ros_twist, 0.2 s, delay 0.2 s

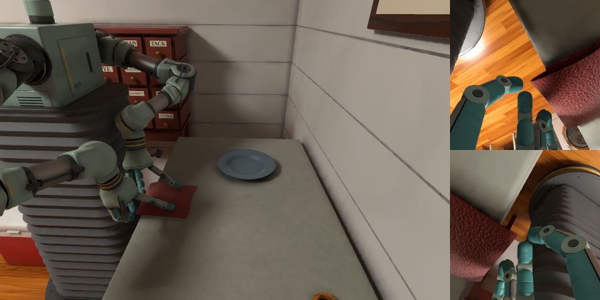R 297 -244 -16, 11 31 -94, -99 2 -11, 78, tips 0 -118 122, 10 6 147, -10 6 146. L 297 -159 -16, 10 -29 -95, 99 2 10, 78, tips 0 117 123, 10 -5 147, -10 -6 147. Camera 584 -812 500, -3 88 -47, 100 4 1

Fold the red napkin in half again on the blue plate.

right_twist: {linear: {x: 0.057, y: -0.002, z: 0.015}, angular: {x: 0.00, y: 0.00, z: 0.00}}
right_gripper: {position: 0.078}
right_thumb: {thumb_x: 0.000, thumb_y: 0.000, thumb_z: 0.000}
right_index: {index_x: 0.000, index_y: 0.000, index_z: 0.000}
right_middle: {middle_x: 0.000, middle_y: 0.000, middle_z: 0.000}
left_twist: {linear: {x: 0.058, y: -0.002, z: 0.015}, angular: {x: 0.00, y: 0.00, z: 0.00}}
left_gripper: {position: 0.077}
left_thumb: {thumb_x: 0.000, thumb_y: 0.000, thumb_z: 0.000}
left_index: {index_x: 0.000, index_y: 0.000, index_z: 0.000}
left_middle: {middle_x: 0.000, middle_y: 0.000, middle_z: 0.000}
